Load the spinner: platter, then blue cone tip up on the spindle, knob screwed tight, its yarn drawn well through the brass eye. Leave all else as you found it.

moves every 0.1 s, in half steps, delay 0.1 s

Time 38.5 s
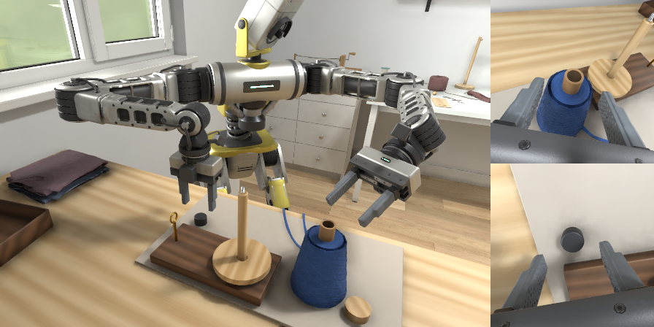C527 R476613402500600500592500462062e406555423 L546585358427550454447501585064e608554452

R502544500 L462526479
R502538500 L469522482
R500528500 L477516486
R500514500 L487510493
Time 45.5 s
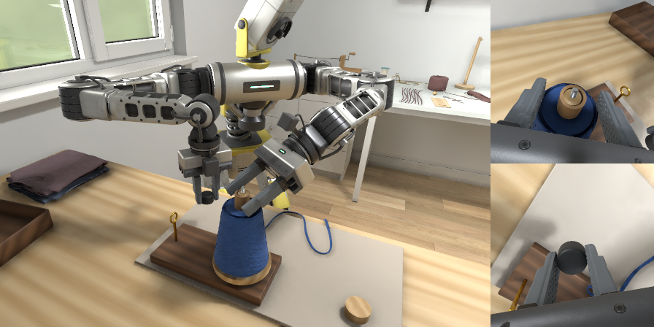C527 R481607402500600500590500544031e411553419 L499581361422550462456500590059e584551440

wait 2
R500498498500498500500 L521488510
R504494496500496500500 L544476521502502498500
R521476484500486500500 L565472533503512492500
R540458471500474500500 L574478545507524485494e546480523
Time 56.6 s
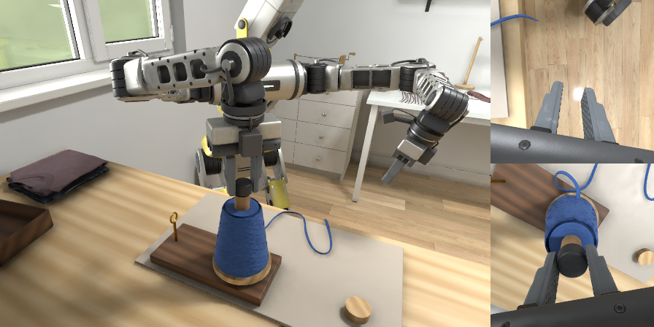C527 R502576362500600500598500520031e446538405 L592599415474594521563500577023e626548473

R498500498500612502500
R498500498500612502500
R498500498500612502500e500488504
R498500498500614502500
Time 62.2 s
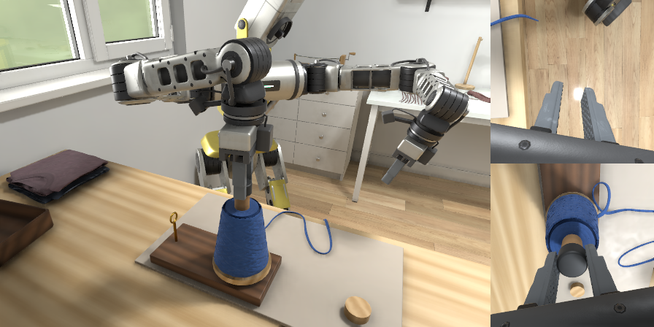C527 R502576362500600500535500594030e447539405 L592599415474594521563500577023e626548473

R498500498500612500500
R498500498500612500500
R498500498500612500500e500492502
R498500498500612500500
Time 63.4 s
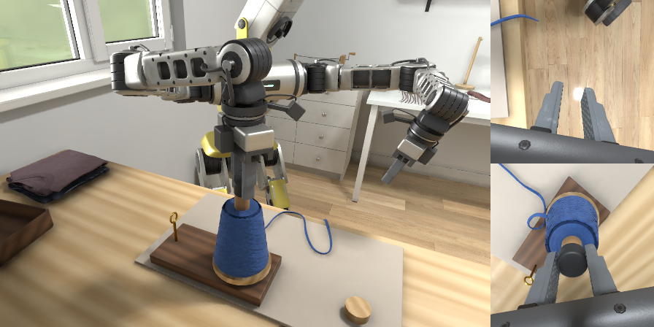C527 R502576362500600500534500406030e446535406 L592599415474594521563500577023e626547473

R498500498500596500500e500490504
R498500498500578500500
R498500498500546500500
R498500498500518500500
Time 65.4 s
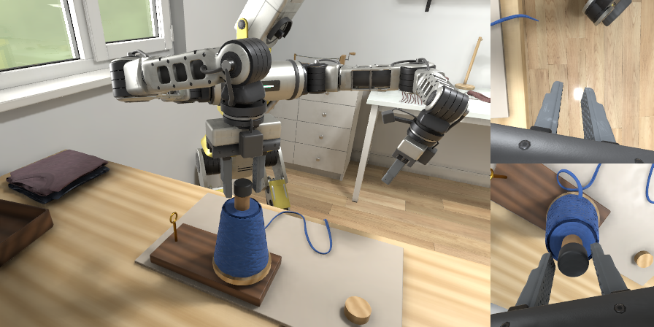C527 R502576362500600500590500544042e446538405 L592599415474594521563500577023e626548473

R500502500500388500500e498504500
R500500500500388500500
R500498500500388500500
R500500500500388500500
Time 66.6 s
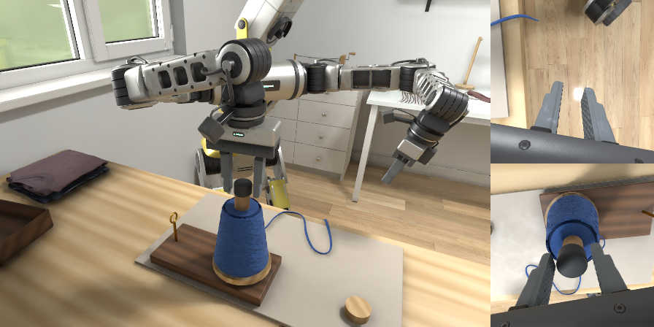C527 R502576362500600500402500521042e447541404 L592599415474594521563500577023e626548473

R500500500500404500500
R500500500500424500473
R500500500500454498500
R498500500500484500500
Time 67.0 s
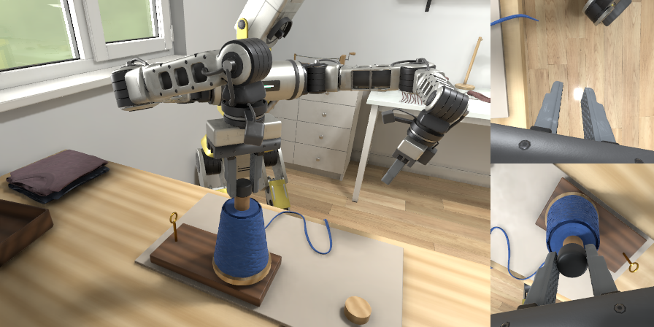C527 R502576362500600500409500458031e447542404 L592599415474594521563500577023e626548473

R498500500500522500500e496494502
R500500500500558500500
R500500500500586500500
R498500500500602500500e496496502
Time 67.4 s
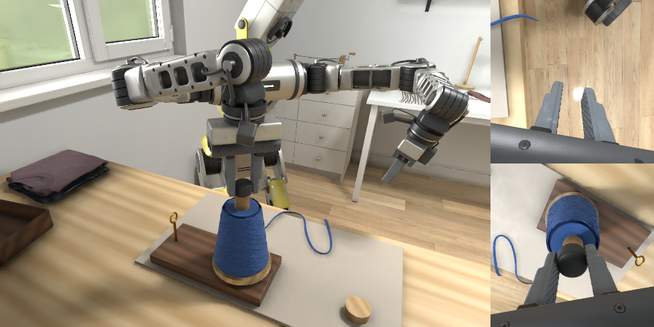C527 R502576362500600500402500481031e447541404 L592599415474594521563500577023e626548473

R498500500500608500500
R498500500500610500500
R500500500500610500500e502494500
R500500500500610500500
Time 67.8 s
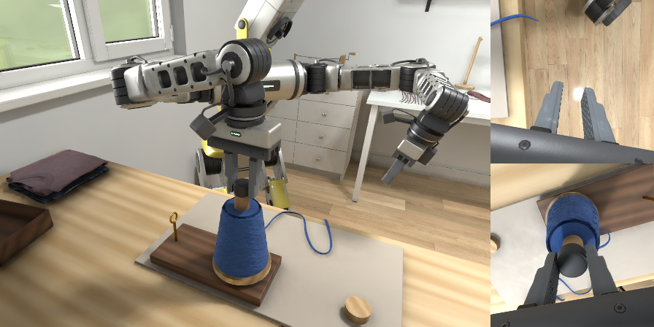C527 R502576362500600500418500557031e447541405 L592599415474594521563500577023e626548473

R500500500500610500500
R498500500500610500500e500494500
R498500500500610500500
R500500500500610500500
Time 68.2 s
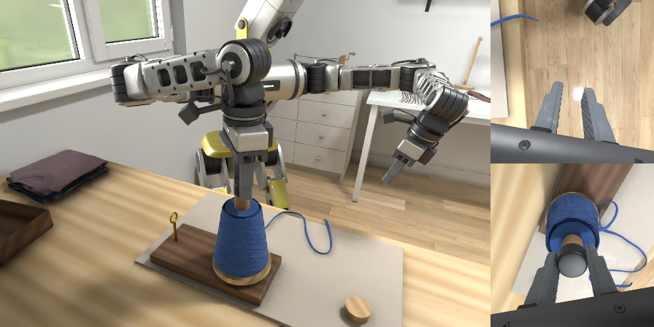C527 R502576362500600500485500599031e447540405 L592599415474594521563500577023e626548473

R500500498500610500500e500492502
R500500498500610500500
R500500498500612500500
R498500498500612500500
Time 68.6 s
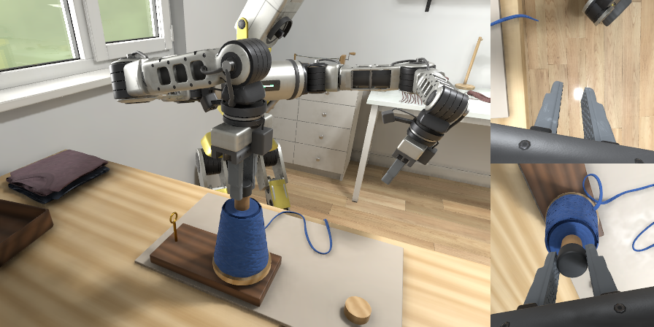C527 R502576362500600500562500579031e446539405 L592599415474594521563500577023e626548473

R498500500500610500500e498492502
R500500498500610500500
R500500498500610500500
R500500498500610500500e500492502
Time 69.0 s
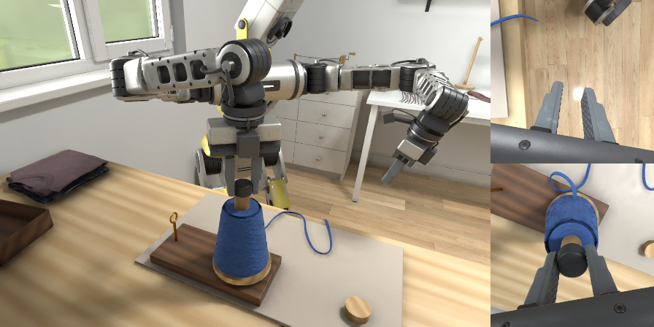C527 R502576362500600500600500509031e446538405 L592599415474594521563500577023e626548473

R498500498500610500500
R498500500500610500500
R498500498500610500500e500492502
R500500498500610500500
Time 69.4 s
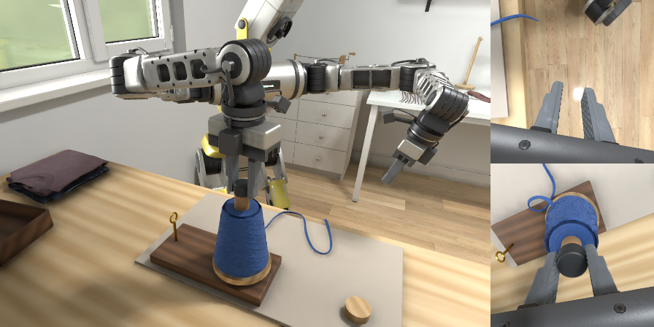C527 R502576362500600500575500434031e446537406 L592599415474594521563500577023e626548473

R500500498500612500500
R498500498500608500500e500490502
R498500500500594500500
R498500500500576500500
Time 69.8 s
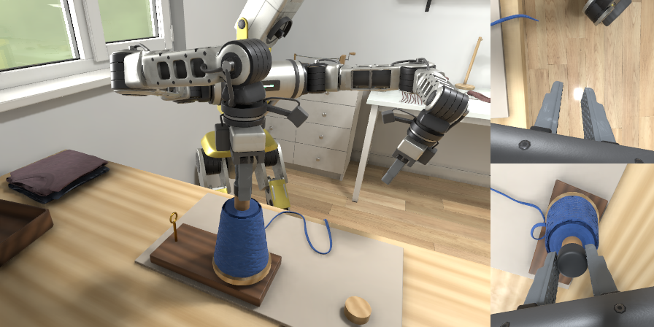C527 R502576362500600500507500400032e446535406 L592599415474594521563500577023e626548473

R500500500500548500500
hold
hold
hold
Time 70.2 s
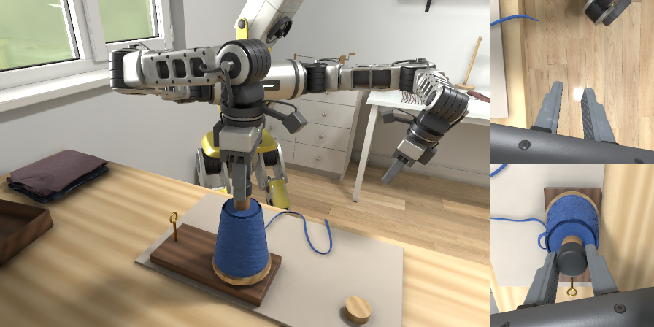C527 R502576362500600500479500402031e446534406 L592599415474594521563500577023e626548473

R502500498500472500511
R502500498500438500500
R500500500500412500500e500502500
R500500502500400500500
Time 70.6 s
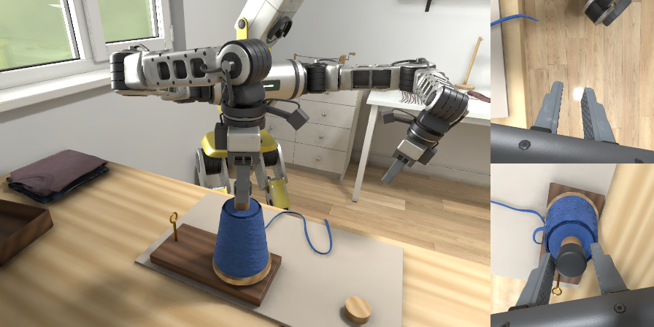C527 R502576362500600500518500402042e446535406 L592599415474594521563500577023e626548473

R500500502500406500500
R500500500500422500474
R498500498500452500500
R500500500
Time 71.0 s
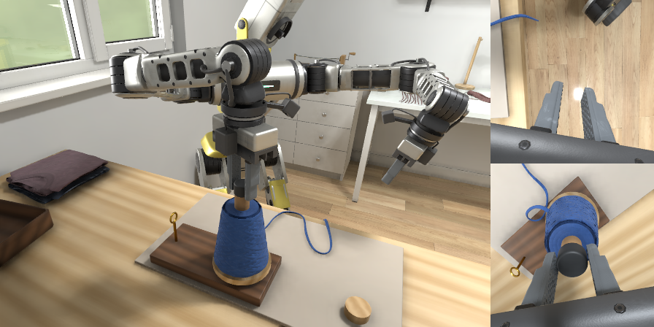C527 R502576362500600500566500425031e446536406 L592599415474594521563500577023e626548473

R500500500500518500500
R500500500500546500500e500492502
R500500500500568500500
R500500500500582500500
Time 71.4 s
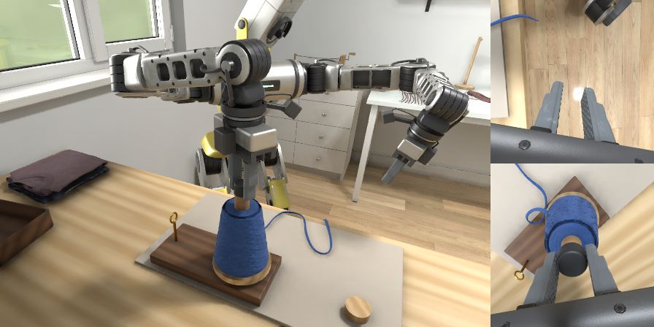C527 R502576362500600500551500414032e446536406 L592599415474594521563500577023e626548473

R500500500500588500500
R500500500500588500500e500490504
R500500500500578500500
R500500500500564500500
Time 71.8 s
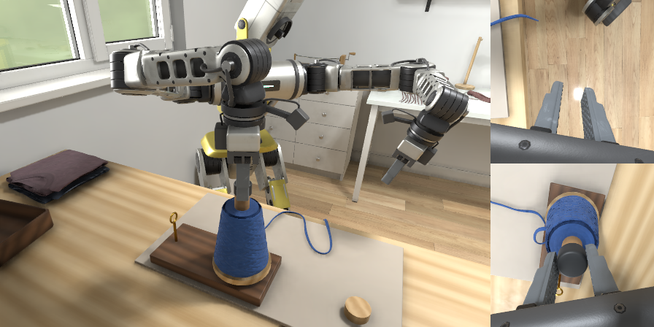C527 R502576362500600500492500400032e446535406 L592599415474594521563500577023e626548473

R500500500500538500500
hold
R500500500500504500500
hold
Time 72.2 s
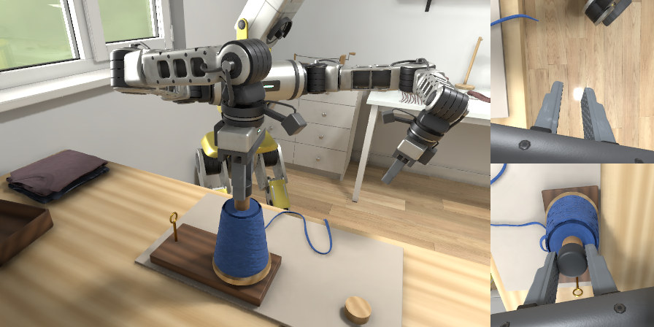C527 R502576362500600500471500404031e446534407 L592599415474594521563500577023e626548473

R500500498500502500519
hold
hold
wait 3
R500496502
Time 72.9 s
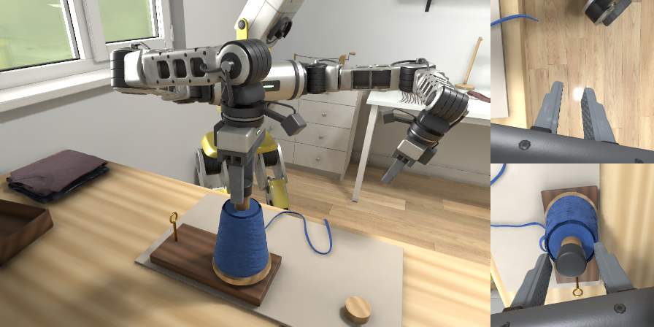C527 R502576362500600500470500405050e446534407 L592599415474594521563500577023e626548473

R500480502
R500462500
R500456500
R500464500
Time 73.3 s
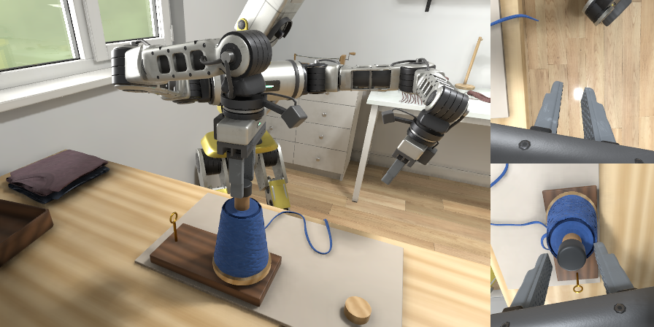C527 R502571362500600500470500405050e448532407 L592599415474594521563500577023e626548473

R500480500
hold
hold
B500500499
B500500492
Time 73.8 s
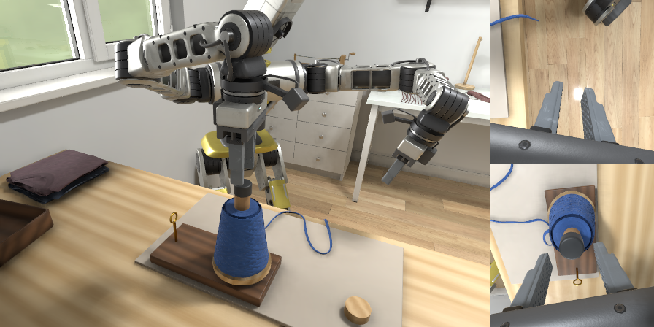C527 R502567362500600500470500405050e449531407 L592599415474594521563500577023e626548473

B499500479
R498500500 L498500498 B499500463
R496500500 B498500450
L498500498500502500500 B498500439
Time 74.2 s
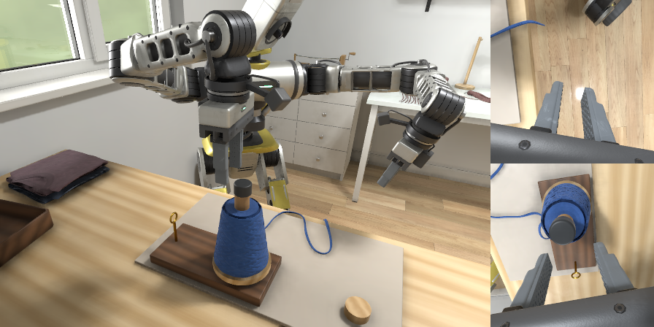C527 R493567363500600500464500407050e443531411 L587599410476594523568500573023e624548466

R498500500 B498500432
B498500428
B498500427
L500500500 B498500430
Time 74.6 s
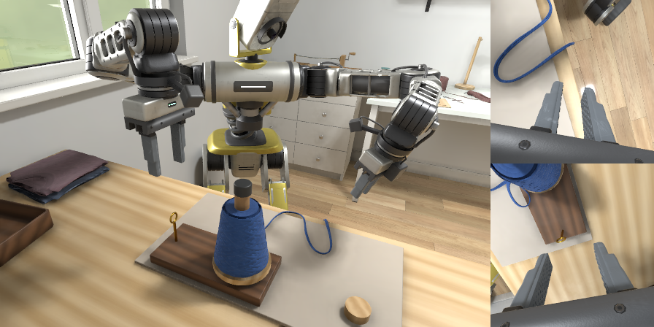C527 R465567369500600500447500415050e425531426 L566599397481594527581500558023e613548444

B498500438
B498500448
B498500460
B499500474
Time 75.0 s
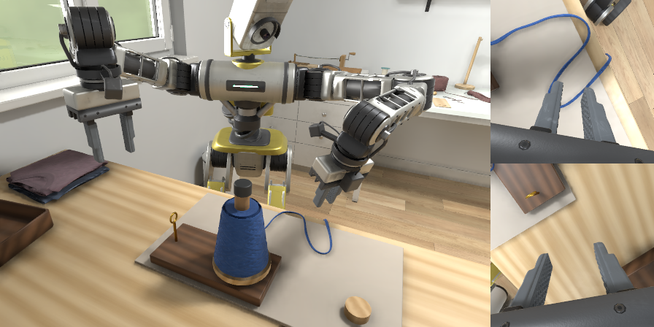C527 R440567380500600500432500427050e411531444 L544599388486594530591500542023e599548426

R502500500 L502500500 B500500489
R504500498 L504500502
Le502492502
hold
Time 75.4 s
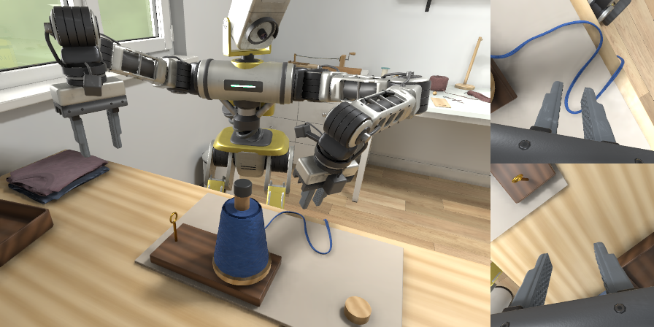C527 R434567384500600500428500430050e409531449 L539599387488594531593500537023e595548422

hold
hold
hold
hold
L502506496496492498500
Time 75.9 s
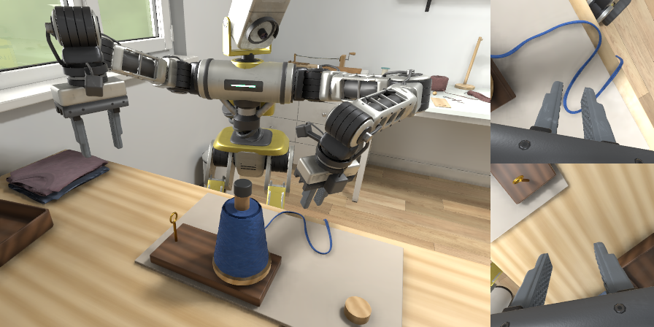C527 R434567383500600500428500430050e409531449 L539599387488594531593500537023e596547422

L505514490494484496500
L509522483490476495500
L510528479488470495500
L512532479487466493500
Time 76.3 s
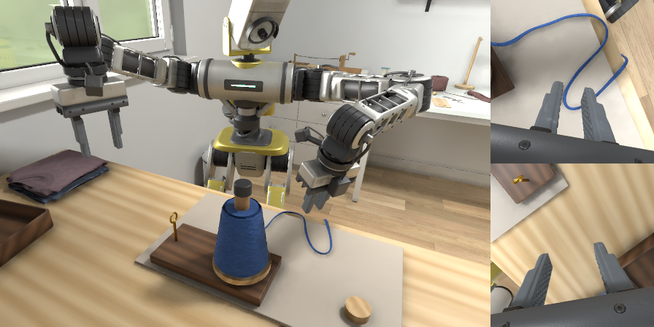C527 R434567383500600500428500430050e409531449 L540602385487596525588500547023e597547423

L512534477487466491500
L512536477487468489500
L512540479487468489500
L513552481489470491500
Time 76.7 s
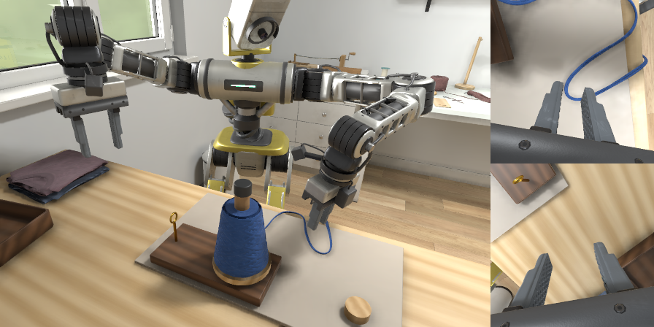C527 R434567383500600500428500430050e409531449 L543610380489599511572500569023e600549424

L509562485491476493500e496510496
L505558492496486494500e494512494
L502542496
L502526500
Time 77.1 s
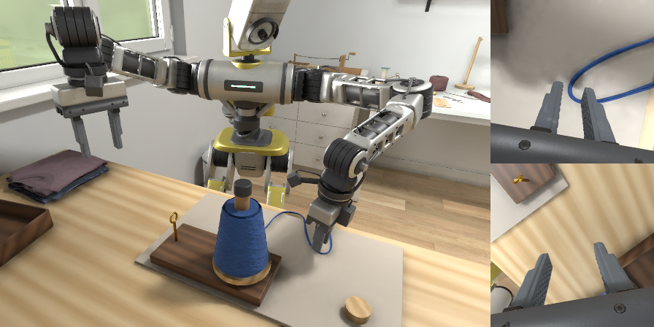C527 R434567383500600500428500430050e409531449 L544621377493600505561500579023e599552424

L500512500
hold
hold
L500500500500500500477
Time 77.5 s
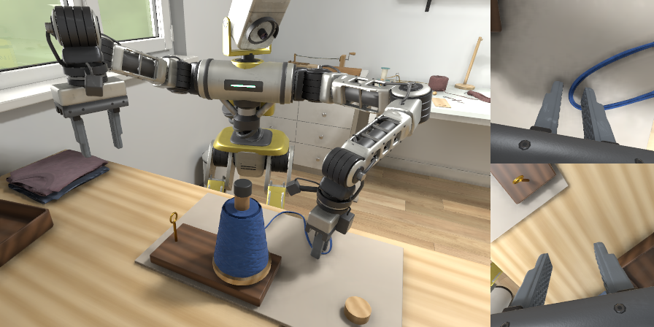C527 R434567383500600500428500430050e409531449 L544625377493600505561500579023e599553423

hold
hold
hold
hold
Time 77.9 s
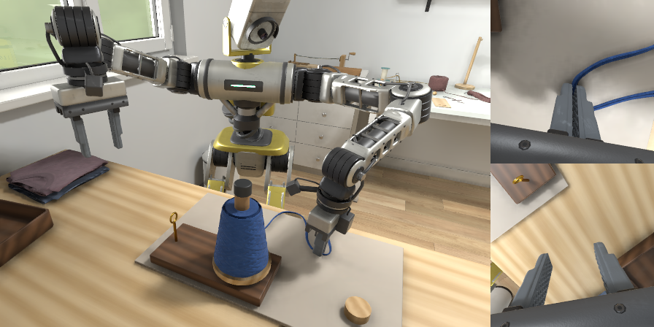C527 R434567383500600500428500430050e409531449 L544625377493600505561500579003e599553423

hold
hold
hold
hold
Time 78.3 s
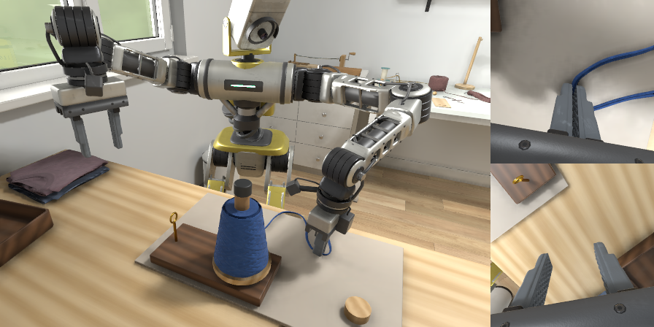C527 R434567383500600500428500430050e409531449 L544625377493600505561500579003e599553423

hold
hold
hold
hold
